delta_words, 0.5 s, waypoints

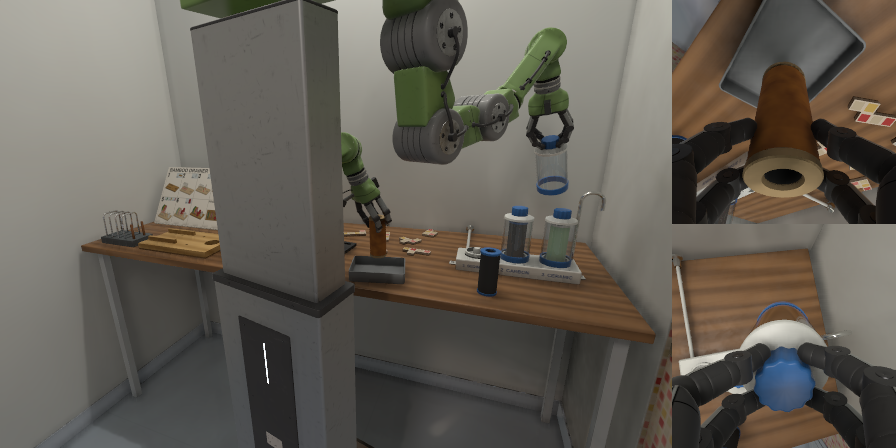R 603 84 1015, 33 91 25, 84 -16 -52, 19, tips 19 -17 145, 18 18 145, -18 20 146, -18 -19 145. L 117 312 1022, 38 91 15, -39 0 92, 38, tips 19 27 146, 18 -27 146, -18 -22 145, -18 22 145. Base. Camera 482, -1 29 96, 100 3 0

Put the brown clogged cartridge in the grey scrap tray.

R right 1 away 1 close 15t499525487i504463478m504460476r504539476 L left 1 down 9 tipaway 0 close 15t499471488i501542478m500535483r501466483
